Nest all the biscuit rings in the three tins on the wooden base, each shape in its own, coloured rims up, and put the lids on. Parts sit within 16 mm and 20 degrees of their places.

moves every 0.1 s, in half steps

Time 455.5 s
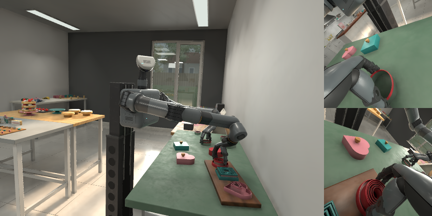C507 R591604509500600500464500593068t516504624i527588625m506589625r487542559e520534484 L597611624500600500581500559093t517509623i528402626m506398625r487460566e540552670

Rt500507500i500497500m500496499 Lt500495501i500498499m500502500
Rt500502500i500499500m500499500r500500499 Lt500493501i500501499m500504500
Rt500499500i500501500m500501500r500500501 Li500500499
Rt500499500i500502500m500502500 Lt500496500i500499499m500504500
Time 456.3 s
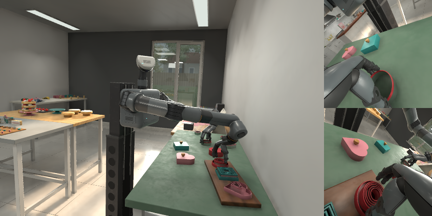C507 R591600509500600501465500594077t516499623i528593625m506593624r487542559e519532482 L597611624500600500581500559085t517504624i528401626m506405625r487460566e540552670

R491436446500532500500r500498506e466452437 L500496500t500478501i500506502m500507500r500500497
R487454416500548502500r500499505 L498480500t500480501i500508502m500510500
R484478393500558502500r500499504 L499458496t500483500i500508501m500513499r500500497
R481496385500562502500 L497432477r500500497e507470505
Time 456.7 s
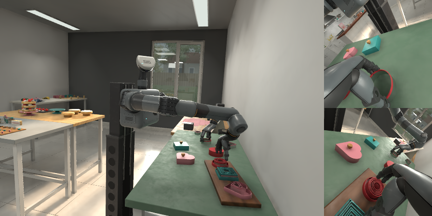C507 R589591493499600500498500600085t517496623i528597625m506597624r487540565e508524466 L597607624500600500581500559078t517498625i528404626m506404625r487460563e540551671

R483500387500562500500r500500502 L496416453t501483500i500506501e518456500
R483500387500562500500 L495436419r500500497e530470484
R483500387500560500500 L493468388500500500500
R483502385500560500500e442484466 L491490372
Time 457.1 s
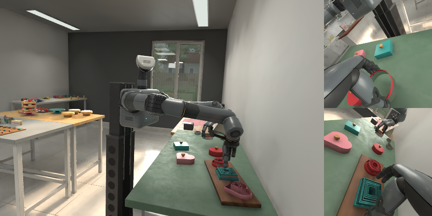C507 R585590468499600500543500590085t517496623i528597625m506597624r487540567e494521454 L596594607500600501581500559077t517498624i528404626m506404625r487460559e546546667

R486502391500558500500 L491498368r500499498
R488502410498542500500 L491500368
R488506436498524500500 L491500370
R495504465498512500500 L491500370i500505501r500499499
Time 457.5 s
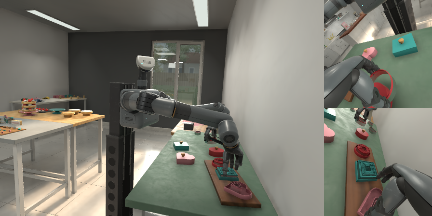C507 R582591448499600500570500571085t517496623i528597625m506597624r487540567e486520450 L594594578500600501581500558077t517498624i528404626m506404625r487459558e556554652

L493500370
L493500370e532506407
L491500372
L491500370
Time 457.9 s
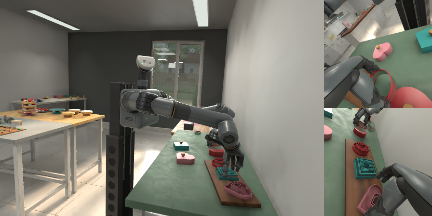C507 R582591447499600500571501570085t517496623i528597625m506597624r487540567e486520450 L593594550500600501581500558077t517498624i528404626m506404625r487458557e564555631

L491502370
L493502372498498500500
L492502376
L493506400
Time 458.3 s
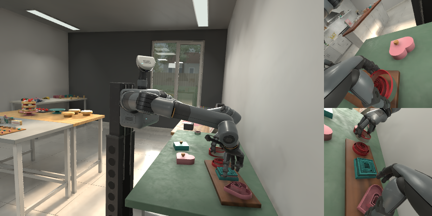C507 R582591446499600500571501570085t517496623i528597625m506597624r487540567e486520450 L591594522499600501581500559077t517498624i528404626m506404625r487458557e566553606

L495508429
L501506464
hold
hold
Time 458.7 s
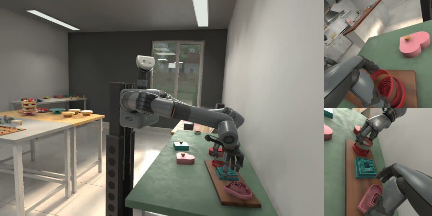C507 R582591446499600500571501570085t517496623i528597625m506597624r487540567e486520450 L591595511500600501581500559077t517498624i528404626m506404625r487458557e564551596

hold
L501504504
L503508506
L503508504
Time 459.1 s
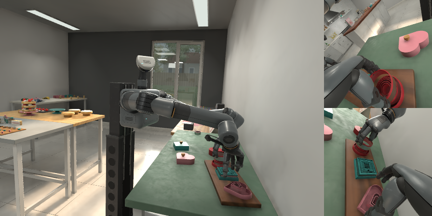C507 R582591446499600500571501570085t517496623i528597625m506597624r487540567e486520450 L591596512500600500581500559077t517498624i528404626m506404625r487458557e564551596

L502508502
L500516502
R500500500 L500526500
L500532500
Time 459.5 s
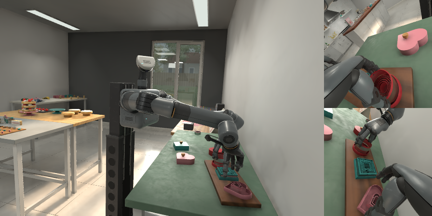C507 R582591447499600500571501570085t517496623i528597625m506597624r487540567e486520450 L591600513500600500581500559077t517498624i528404626m506404625r487458557e564553596

L500532500t502482501m500512500r500499499
L500524500
L500514500
hold
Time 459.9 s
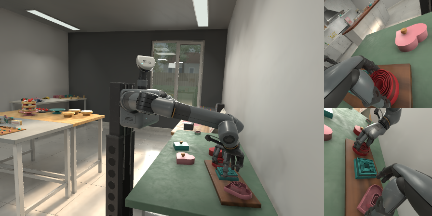C507 R582592447499600500571501570085t517496623i528597625m506597624r487540567e486520450 L591605513500600500581500559077t518498625i528404626m506404625r486457556e563554595

hold
L500500500
hold
L500498500
L498486500
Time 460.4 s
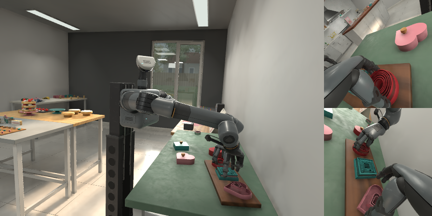C507 R582592446499600500571501570085t517496623i528597625m506597624r487540567e486520450 L591605513500600500581500559077t518498625i528404626m506404625r486457556e563554595

L498474500
L500466502e509484507
L500462502t500483500i500505501
L500466500
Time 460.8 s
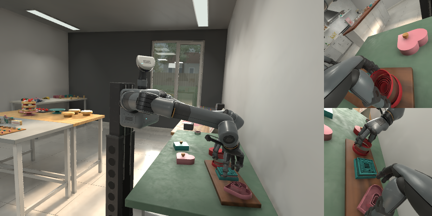C507 R582591447499600500571501570085t517496623i528597625m506597624r487540567e486520450 L591598513500600500581500559077t518498625i528404626m506404625r486457556e564552597

L500474500
L500484500
hold
hold
L500508500
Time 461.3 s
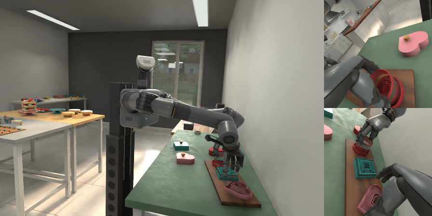C507 R582592446499600500571501570085t517496623i528597625m506597624r487540567e486520450 L591595513500600500581500559077t517498625i528404626m506404625r486457556e565551597

L498518498
L498520498
L500518498
L500526500
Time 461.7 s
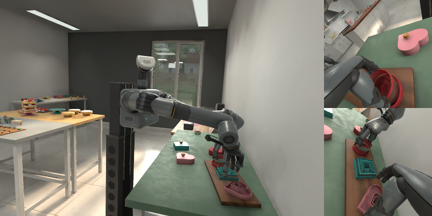C507 R582592446499600500571501570085t517496623i528597625m506597624r487540567e486520450 L591599512500600500581500559077t517498625i528404626m506404625r486457556e564552596

L500534500
L500530500
L500520500
L500510500
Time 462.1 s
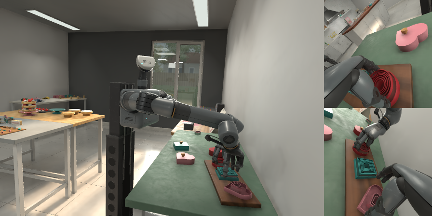C507 R582592446499600500571501570085t517496623i528597625m506597624r487540567e486520450 L591605512500600500581500559077t517498625i528404626m506404625r486457556e563554595

hold
hold
Lt500487500i500503500m500509500
Lt500496500i500501500m500503500
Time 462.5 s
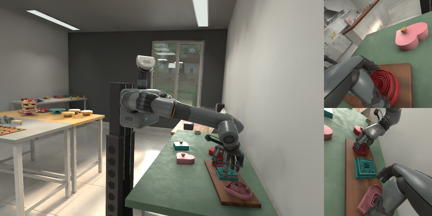C507 R582591446499600500571501570085t517496623i528597625m506597624r487540567e486520450 L591606512500600500581500559078t517498624i528404626m506404625r486457556e563554595

Lt500501500i500499500m500499500
L498496502i500498500m500499500
L498480502t500501501i500498500m500498500
L499464508500498500500t500502501i500498500m500498500
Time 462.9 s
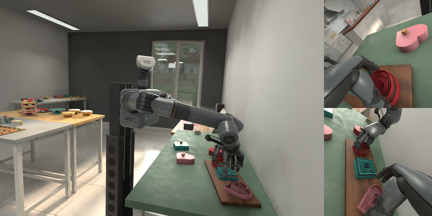C507 R582592446499600500571501570085t517496623i528597625m506597624r487540567e486520450 L591602513500600500580500560083t517501625i528402626m506401625r486457556e563553597

L502460545500494500500m500498500
L502468589500490500500t500504499i500498499m500497500r500501503
L502482619500486500500t500504499r500501505e505520632
L503494632500482500500t500505499r500501505
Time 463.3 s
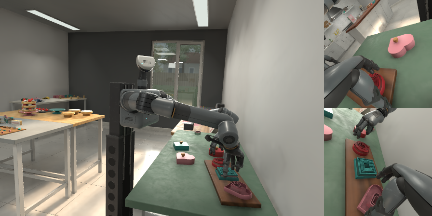C507 R582591447499600500571501570085t517496623i528597625m506597624r487540567e486520450 L591597532501600500575499566089t517505624i528400625m506399625r487458560e565556615

L502500633500480502500r500501505
L503502632500478502500i500499500r500501505
L503502632500478502500t500501500r500501505
L502500635502480502500
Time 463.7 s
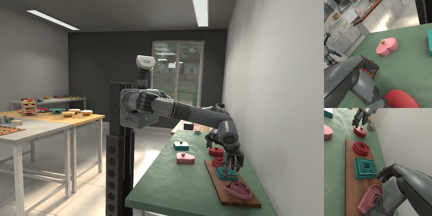C507 R582592446499600500571501570085t517496623i528597625m506597624r487540567e486520450 L592597561501600500563500577093t517508623i529399625m506399625r487460566e558559644

L502500633502480502500
L504500634500480500500e444464604
L504500634500480500500
L503500632502480502500
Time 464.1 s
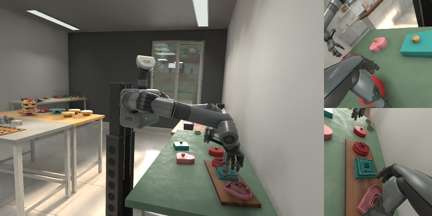C507 R582591447499600500571501570085t517496623i528597625m506597624r487540567e486520450 L592597590501600500551500586093t517508623i529399625m506399625r487460567e545552667

L503502632502480502500
L503500632502480500500
L503500632500480500500
L503500632500480500500
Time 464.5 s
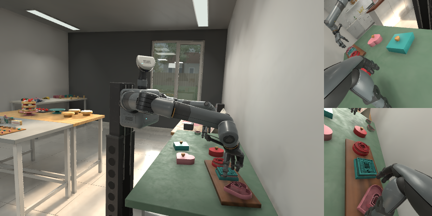C507 R582591447499600500571501570085t517496623i528597625m506597624r487540567e486520450 L592597619501600499537500593093t517508623i529399625m506399625r487460567e530541681

L503502632502480502500
L502502633502480502500
L502502633502480500500e453490520
L502502633502480500500e460496515
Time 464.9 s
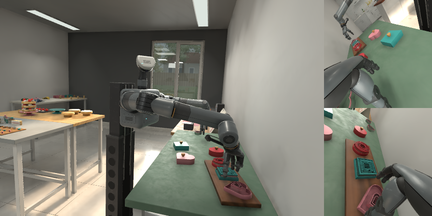C507 R582592447499600500571501570085t517496623i528597625m506597624r487540567e486520450 L593597647501600500522500597093t517508623i529399625m506399625r487460567e518537687

L502502633502480502500e473504508
L502502635502480502500e481502506
L502502633502478500500e492504503
L502504633502478500500e500504500
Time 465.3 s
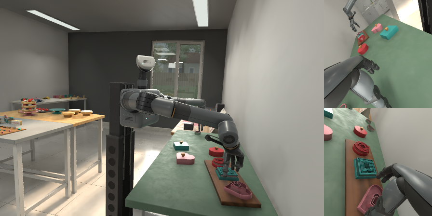C507 R582591447499600500571501570085t517496623i528597625m506597624r487540567e486520450 L593596676501600500507500600093t517508623i529399625m506399625r487460567e513537688

L501508631502480502500e515506494
L502514625500480502500e530506490
L502532593500484500500
L501544557502490500500
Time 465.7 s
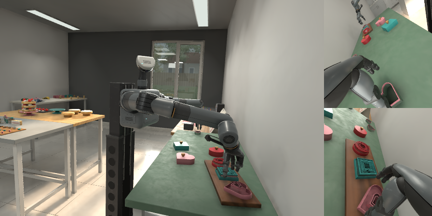C507 R582591447499600500571501570085t517496623i528597625m506597624r487540567e486520450 L594600699501600499494501600093t517508623i529399625m506399625r487460567e518539687

L499532526
L499514506
hold
hold
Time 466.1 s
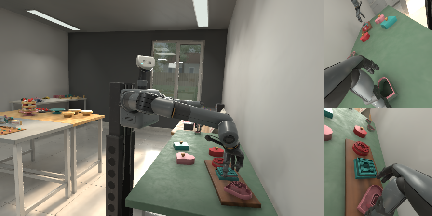C507 R582591446499600500571501570085t517496623i528597625m506597624r487540567e486520450 L593603701500600500493500600093t517508623i529399625m506399625r487460567e520541685

hold
Le499520496
Le499540492
L500500500e502550486
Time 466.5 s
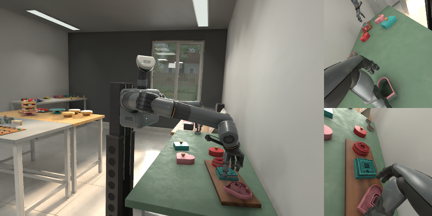C507 R582592447499600500571501570085t517496623i528597625m506597624r487540567e486520450 L593603701500600500493500600093t517508623i529399625m506399625r487460567e520545685

Le506550483
Le511548479
Le511538481
hold
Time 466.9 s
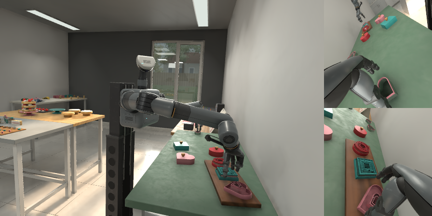C507 R582592447499600500571501570085t517496623i528597625m506597624r487540567e486520450 L594603701501600500493500600093t517508623i529399625m506399625r487460567e521555681

hold
L498500500t500501500
L498502500t500495500i499505500m500506500
L498506500t500490500i499511500m500511500
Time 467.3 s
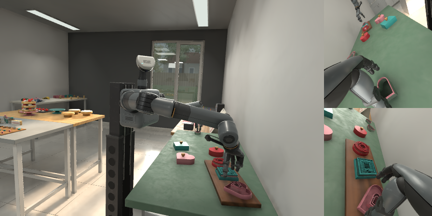C507 R582591447499600500571501570085t517496623i528597625m506597624r487540567e486520450 L593604701500600500493500600086t517505624i528403625m506402625r487460567e521555680

L498514500t500494501i500504500m500500499e496496503
L498520500t500495501m500501500r500500499e497492506
L498524502t500499500i500500499m500503500r500501500
L500524500r500500501
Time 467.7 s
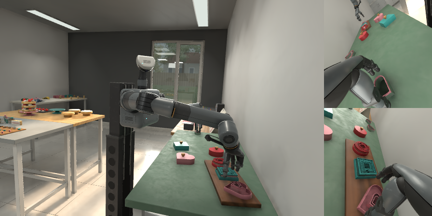C507 R582591447499600500571501570085t517496623i528597625m506597624r487540567e486520450 L593608702500600500493500600076t517499624i528407625m506407625r487460566e521555681

L502520500t500500499i500503500m500505500r500500501
L500514500t500498499i500503500
L500508500t500499500r500500499
Lt500493501i500506500m500504500r500500498
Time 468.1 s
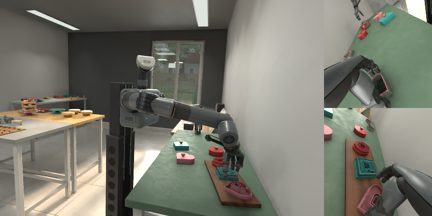C507 R582591447499600500571501570085t517496623i528597625m506597624r487540567e486520450 L593611702500600500493500600071t517497624i528410625m506410625r487460567e522556680

Lt500499500i500501500m500501500r500500499
Li500499500m500499500r500500501
Lt500501499i500503500m500503500r500500501
Lt500497500i500505500m500505500
Lt500495500
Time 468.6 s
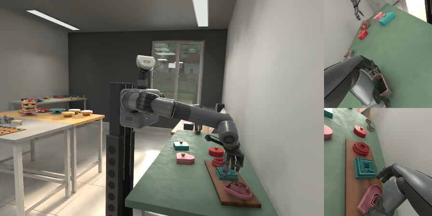C507 R582591447499600500571501570085t517496623i528597625m506597624r487540567e486520450 L593611702500600500493500600063t517494624i527415625m506415625r487460567e522556680

Lt500495500i500505500m500505500
Lt500496500m500504500
Lt500496500
Lt500495500i500502500m500503500
Lt500487499i500506500m500506499r500500497
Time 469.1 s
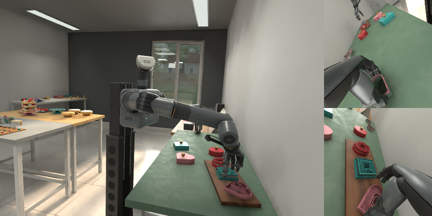C507 R582591447499600500571501570085t517496623i528597625m506597624r487540567e486520450 L593611702500600500493500600054t517489624i527419625m506419625r487460567e522556680

L498496500t501480498i499510499m500509498
L498480500t501484498i499508499m500508498r500500497
L500458498500498500500t501486498r500500497
L501426490500494500500t501490499i500506499m500506499r500500497e477464523
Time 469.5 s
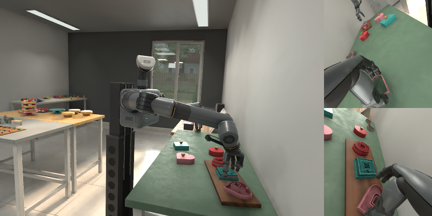C507 R582591447499600500571501570085t517496623i528597625m506597624r487540567e486520450 L593605701500600500492500600052t517488623i527420625m506419624r487460562e520555681

L503404474500488500500t501493500i500504500m500504500r500500497e466462528
L509418435500482500500t501494500i500503500r500500497e459486521
L518448397498476500500t500496500i500502500m500503500r500499498
L522476378498474500500t500496500r500499500
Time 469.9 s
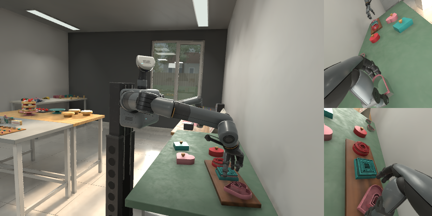C507 R582591447499600500571501570085t517496623i528597625m506597624r487540567e486520450 L596589685500600501477499597053t517489624i527420625m506419625r487459559e512551685

L525492372498474500500i500502500m500502499r500499502
L523500370498476500500t500496500r500500502
L524500368498476500500t500495500e498532488
L524500368498474500500t500493500i500503500m500503500
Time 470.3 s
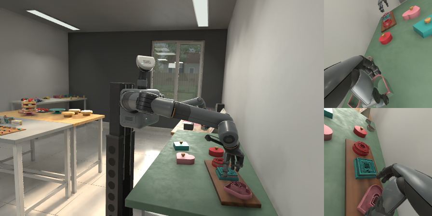C507 R582591447499600500571501570085t517496623i528597625m506597624r487540567e486520450 L601589657499600501460499591053t517489624i527420625m506419624r487459561e509557684

L526500368498474498500t501492500m500504500r500500499
L526502368498476498500i500504500r500499498
L524502376498476498500
L520504398498482498500t500494499
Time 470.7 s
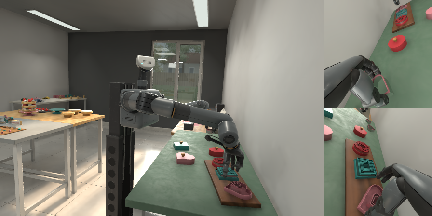C507 R582591446499600500571501570085t517496623i528597625m506597624r487540567e486520450 L607590630500600501444499583053t517489624i527420625m506419625r487458559e513559682

L514506425498490498500i500503499m500503499
L507504461t500495500i500503500
Lt500495500i500502500r500501501
Lt500496500m500502500r500501502
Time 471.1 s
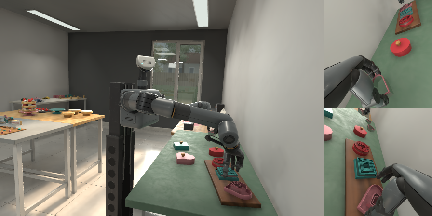C507 R582591446499600500571501570085t517496623i528597625m506597624r487540567e486520450 L608590622500600501441500581053t517490624i527420625m506419624r487459560e517560680

Lt500495500
Lt501494500m500503500 B500500499
B501500492
B503500478
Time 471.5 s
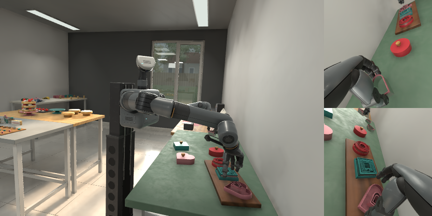C507 R581591445499600500572501569085t517496623i528597625m506597624r487540567e485520450 L609590621500600500442500582053t517489624i527420625m506419625r487459561e518560680

R498500498 L502500498t500495500 B505500461
L501500494 B507500447
R497502494 B509499437
R497502496 L499498496 B510499431
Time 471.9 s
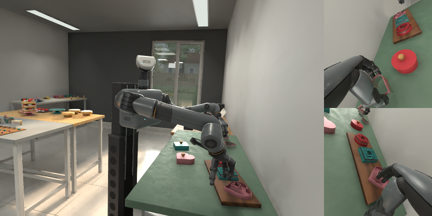C507 R560591424499600500582501557085t517496623i528597625m506597624r487540567e470520445 L617590593501600500456500590053t517489624i527420625m506419625r487459561e535560668

L500500498 B510499428
B510499429
B510499432
B509499439
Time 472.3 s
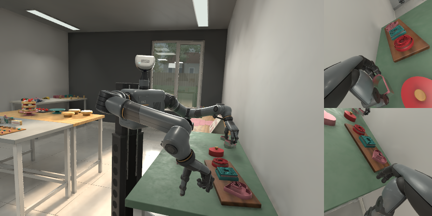C507 R530592404499600500593501538085t517496623i528597625m506597624r487540567e445520443 L622591556501600500477500597053t517489624i527420625m506419625r487459561e557560647

B507500449
B505500463
R501498504 B504500477
R503496504 L501500506
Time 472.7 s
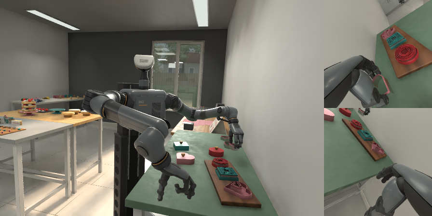C507 R514592396499600500596501528085t517496623i528597625m506597624r487540567e431520445 L621590538501600501487500599053t517489624i527420625m506419625r487459561e568560633

R506498503 L501500506
L501500504
hold
hold
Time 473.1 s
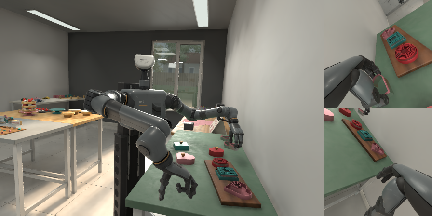C507 R515591397499600500596501529085t517496623i528597625m506597624r487540567e432520444 L621591540501600500486500599053t517489624i527420625m506419625r487459561e567560633

hold
hold
hold
L500480500
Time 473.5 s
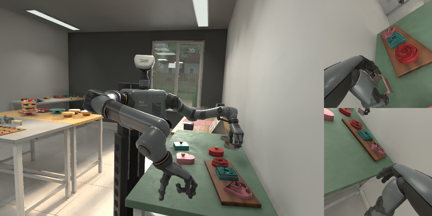C507 R515591396499600500596501529085t517496623i528597625m506597624r487540567e432520444 L621590540500600500486500599053t517489624i527420625m506419625r487459561e567560633

L497462494
L485458462500496500500
L474468424500490500500
L465480397500484500500
